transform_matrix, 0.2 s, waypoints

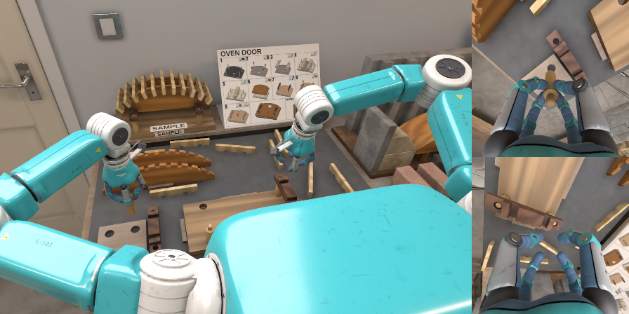R 411 -70 996, 25 0 -97, 90 -36 24, 34, tips 0 -24 122, 24 0 122, 0 24 122, -24 0 122. L 419 374 941, 1 0 -100, 13 -99 0, 15, tips 0 15 122, 14 0 122, 0 -14 122, -14 0 122. Base. Camera -180 244 1551, 74 -19 -64, -23 -97 3
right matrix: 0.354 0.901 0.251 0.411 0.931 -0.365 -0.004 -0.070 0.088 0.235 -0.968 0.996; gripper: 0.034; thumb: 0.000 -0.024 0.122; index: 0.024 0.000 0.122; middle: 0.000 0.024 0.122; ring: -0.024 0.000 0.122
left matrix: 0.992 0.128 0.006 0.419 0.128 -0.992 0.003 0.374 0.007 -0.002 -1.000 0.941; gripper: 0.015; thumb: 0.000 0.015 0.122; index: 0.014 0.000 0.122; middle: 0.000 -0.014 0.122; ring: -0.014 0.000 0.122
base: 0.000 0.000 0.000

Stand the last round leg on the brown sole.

right matrix: 0.204 0.947 0.249 0.426 0.978 -0.210 -0.002 -0.074 0.050 0.244 -0.969 0.998; gripper: 0.026; thumb: 0.000 -0.019 0.121; index: 0.017 0.000 0.120; middle: 0.000 0.016 0.120; ring: -0.017 0.000 0.120
left matrix: 1.000 0.015 0.006 0.426 0.015 -1.000 0.002 0.319 0.006 -0.002 -1.000 0.942; gripper: 0.000; thumb: 0.000 -0.013 0.101; index: -0.024 0.000 0.087; middle: 0.000 0.024 0.087; ring: 0.024 0.000 0.087
